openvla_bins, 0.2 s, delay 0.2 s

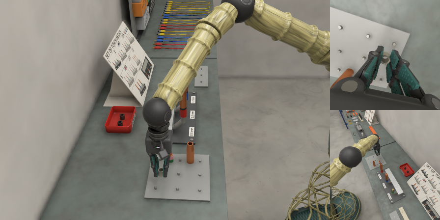R -14 196 1111, 4 82 57, -99 -2 10, 18. Base. Camera 879, -5 -82 -58

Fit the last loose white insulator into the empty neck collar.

131 85 127 128 123 125 29 128 128 128
